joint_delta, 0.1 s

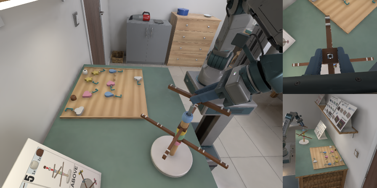R joints -48 33 31 77 128 -97 123, 387 432 351, 51 -42 -75, -64 -76 -1, 29. Torso joints 543. Base. Camera 587 721 597, -10 -76 -64, -99 6 8

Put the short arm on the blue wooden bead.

R501500500502500502501472 B500500500
